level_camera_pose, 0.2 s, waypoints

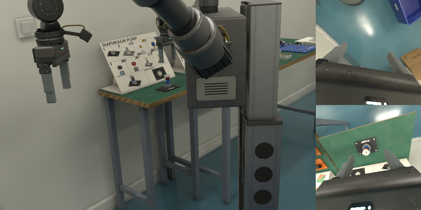R 25 391 1850, 0 100 0, -71 0 -71, 80. L -267 248 874, 0 100 0, -6 0 -100, 110. Base. Camera 563, -2 33 94, 100 7 0
R506598712500600500429500429080 L433562468500600500494500400110 B500500500

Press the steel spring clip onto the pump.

done
